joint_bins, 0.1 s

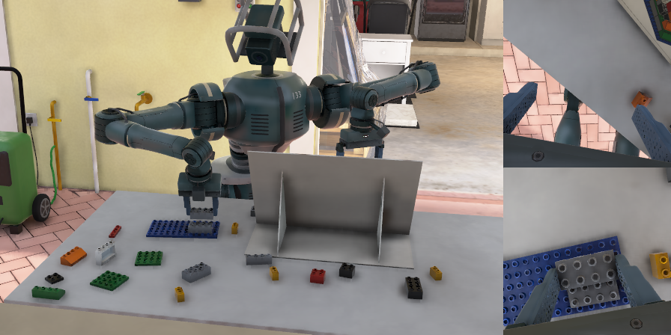R joints 98 73 -100 113 -70 96 -116, 331 -312 56, -34 14 -93, 39 92 0, 63. L joints 117 41 -104 115 -70 85 -109, 388 138 140, -1 -1 -100, 0 -100 1, 110. Torso joints 223. Base. Camera 1867 -756 737, -88 34 -33, 36 93 1

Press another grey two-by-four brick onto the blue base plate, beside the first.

128 128 128 128 128 128 128 123 128 128 128 128 128 128 128 255 128 128 128 128
